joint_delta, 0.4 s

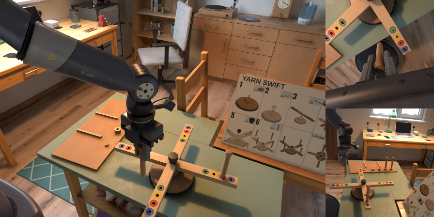R joints 41 28 93 0 59 -27, 377 -273 210, 0 0 -100, -25 -97 0, 20. Torso joints 491. Base. Camera -12 -517 682, 74 35 -57, 45 -89 2

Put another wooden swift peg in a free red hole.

R561509511497481441480 B500500500
